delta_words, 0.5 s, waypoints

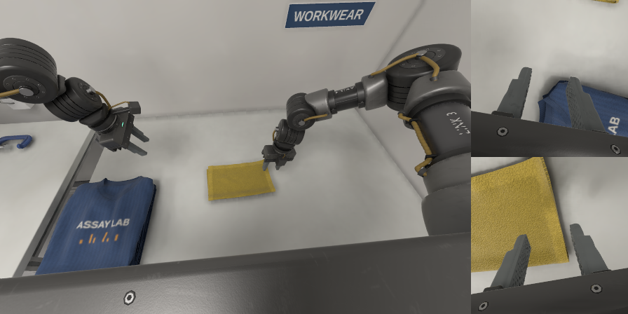R 147 608 373, -12 99 -2, 98 12 14, 47. L -298 434 347, 25 96 16, 10 14 -99, 41. Base. Head -5 55. Camera 1445, 0 82 57, 100 0 0

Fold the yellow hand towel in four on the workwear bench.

R left 11 down 60 away 1 tipleft 1 open 1 L left 1 B500500500 E501500
